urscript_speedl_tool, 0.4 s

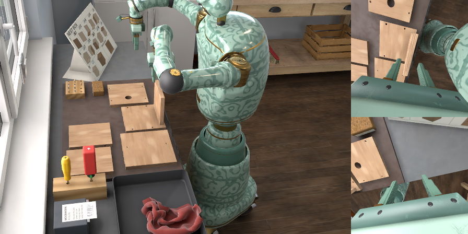R -148 1019 1993, -1 100 -2, -18 1 98, 64. L -11 978 1597, 0 100 -1, 98 0 21, 44. Base. Camera 1215, 3 59 80, 100 -6 0

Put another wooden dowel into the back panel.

speedl(in_tool([-0.001, 0.000, 0.000, 0.00, 0.00, 0.00]), a=5) # right
rq_move(106) # right
speedl(in_tool([0.000, 0.000, -0.001, 0.00, 0.00, 0.00]), a=5) # left
rq_move(153) # left
set_base([0.042, 0.029, 0.001])
